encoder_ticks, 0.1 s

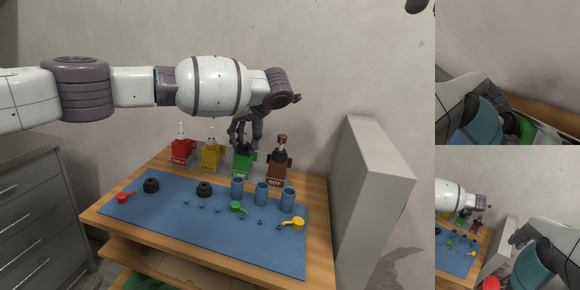R joints 131 70 -52 122 -88 108 -130, 521 -332 508, 0 0 -100, 100 0 0, 119, tips 21 -14 152, 30 130 154, 6 130 155. L joints 115 1 -93 50 55 -100 108, 938 -35 117, 0 1 -100, -49 -87 -1, 41, tips 22 -26 153, 30 -86 154, 5 -88 154. Torso joints 451. Camera 255 -270 472, 80 40 -44, 46 -89 2
3533,2842,1452,3435,1049,3274,570,119,21,-14,152,30,130,154,6,130,155,3354,2059,994,2618,2678,909,3273,41,22,-26,153,30,-86,154,5,-88,154,451

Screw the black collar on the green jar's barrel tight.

3533,2842,1452,3436,1049,3274,570,119,21,-14,152,30,130,154,6,130,155,3362,2146,983,2765,2667,1034,3113,26,24,-51,147,29,-68,149,6,-79,151,451
